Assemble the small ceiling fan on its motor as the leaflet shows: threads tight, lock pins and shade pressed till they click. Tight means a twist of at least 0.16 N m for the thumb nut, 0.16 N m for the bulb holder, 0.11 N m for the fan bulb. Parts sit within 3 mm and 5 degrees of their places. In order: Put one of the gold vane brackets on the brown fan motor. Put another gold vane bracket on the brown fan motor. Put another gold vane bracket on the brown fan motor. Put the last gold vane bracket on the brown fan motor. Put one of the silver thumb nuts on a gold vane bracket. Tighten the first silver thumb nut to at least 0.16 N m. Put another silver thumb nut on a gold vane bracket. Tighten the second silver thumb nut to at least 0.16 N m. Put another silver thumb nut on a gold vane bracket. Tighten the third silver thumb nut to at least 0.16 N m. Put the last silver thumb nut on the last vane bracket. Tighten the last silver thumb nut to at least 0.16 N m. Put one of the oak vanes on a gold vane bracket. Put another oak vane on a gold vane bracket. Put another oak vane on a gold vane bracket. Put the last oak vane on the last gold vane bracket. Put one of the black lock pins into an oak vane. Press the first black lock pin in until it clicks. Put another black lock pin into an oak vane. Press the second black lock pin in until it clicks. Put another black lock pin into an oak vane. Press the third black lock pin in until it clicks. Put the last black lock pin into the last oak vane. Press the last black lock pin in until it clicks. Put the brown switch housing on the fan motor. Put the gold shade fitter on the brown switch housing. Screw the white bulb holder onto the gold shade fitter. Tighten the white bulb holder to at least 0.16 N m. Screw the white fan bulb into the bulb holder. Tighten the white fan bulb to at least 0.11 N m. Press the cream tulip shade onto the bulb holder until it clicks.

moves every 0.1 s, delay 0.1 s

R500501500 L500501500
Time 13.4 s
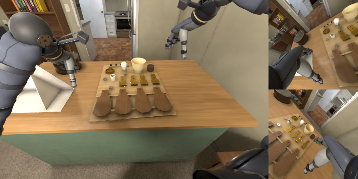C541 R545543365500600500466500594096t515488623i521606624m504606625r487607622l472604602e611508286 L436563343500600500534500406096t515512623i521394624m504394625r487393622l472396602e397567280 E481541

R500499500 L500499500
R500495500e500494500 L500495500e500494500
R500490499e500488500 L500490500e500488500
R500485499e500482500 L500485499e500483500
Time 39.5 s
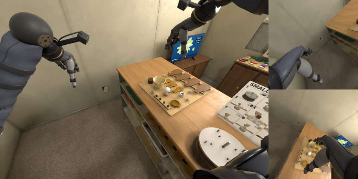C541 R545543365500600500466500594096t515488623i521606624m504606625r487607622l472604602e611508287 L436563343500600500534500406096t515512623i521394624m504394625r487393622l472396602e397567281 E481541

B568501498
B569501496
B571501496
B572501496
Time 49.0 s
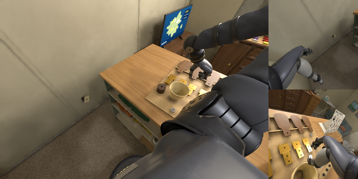C550 R590605357500600500599500485040t515519624i524574625m506574625r490540566l479539560e600508308 L385571241500600500565500424096t515512623i521394624m504394625r487393622l472396602e392549145 E460550

R541543491500530499500
R537543493499527499500
R526537495499520500500
R515529497500512500500
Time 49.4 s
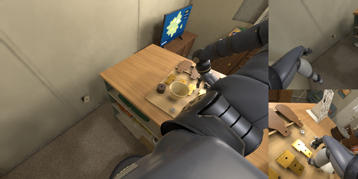C550 R607623352500600500583500444040t515519624i524574625m506574625r490540566l479539560e602518314 L384571241500600500565500424096t515512623i521394624m504394625r487393622l472396602e391549145 E460550

R507516498
hold
hold
hold
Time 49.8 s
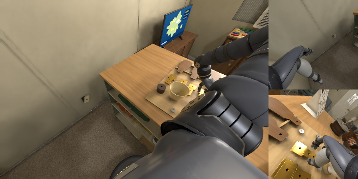C550 R611631352500600500577500436040t515519624i524574625m506574625r490540566l479539560e603524317 L384571241500600500565500424096t515512623i521394624m504394625r487393622l472396602e391549145 E460550

R500501500
hold
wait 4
R500502500 L499502500
hold
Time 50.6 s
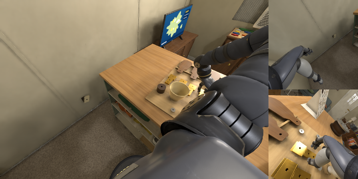C550 R611630351500600500577500436040t515519624i524574625m506574625r490540566l479539560e603523317 L384571241500600500565500424096t515512623i521394624m504394625r487393622l472396602e391549145 E460550

hold
hold
R504503503500501500500
R508506506500502500500
R507510505
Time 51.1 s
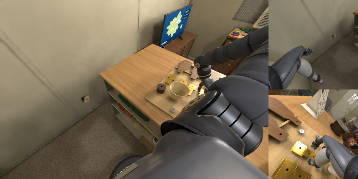C550 R612631352500600500576500435040t515519624i524574625m506574625r490540566l479539560e603524317 L384572241500600500565500424096t515512623i521394624m504394625r487393622l472396602e392549145 E460550

R503512502
R500513500
R499513499
R500512500
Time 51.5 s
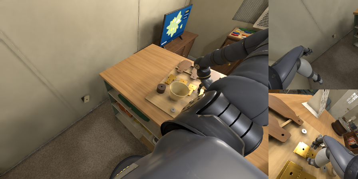C550 R613635353500600500576500434040t515519624i524574625m506574625r490540566l479539560e603528319 L384571241500600500565500424096t515512623i521394624m504394625r487393622l472396602e391549145 E460550

R500512500
R500509500
R499506500
hold
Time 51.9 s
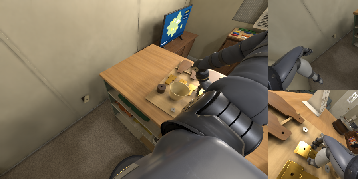C550 R614639354500600500576500435041t515519624i524575625m506574625r490540566l479539560e604530321 L384572241500600500565500424096t515512623i521394624m504394625r487393622l472396602e392549146 E460550

Rt500501501
hold
R500503500
R500501500t500504500i500500501m500497500
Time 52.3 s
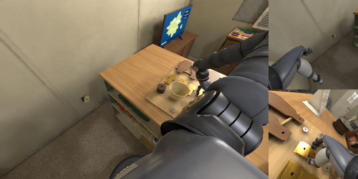C550 R614638354500600501576500435040t515520624i524575625m506574625r490540566l479539560e604530321 L384572241500600500565500424096t515512623i521394624m504394625r487393622l472396602e392549146 E460550

Rt500505500m500496500
Rt500506500m500496501
Rt500500499i500500499m500496500
Rm500495500
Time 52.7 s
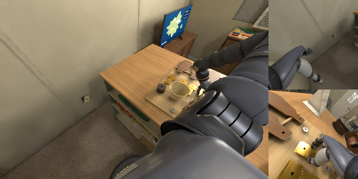C550 R613638353500600500576500435036t515522625i524576626m506571625r490540566l479539560e603530320 L384572241500600500565500424096t515512623i521394624m504394625r487393622l472396602e391549145 E460550

Rt500499500m500497500 L501501500
Rt501516497i499492499m500495498r500500498l500500499
Rt503531491i499485497m500489495r500500497l501500497
Rt504540485i498480496m499484493
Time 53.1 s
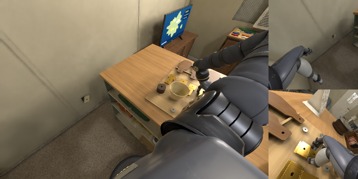C550 R613638353500600500576500435034t515521624i523574625m506568625r490540566l479539560e603530320 L384571241500600500565500424096t515512623i521394624m504394625r487393622l472396602e391549145 E460550

Rt503536486i499486497m499480492r500500497l501501497
Ri499486496m499479491r500500497l501500497
Rr500500497
Rr500500497l500500498
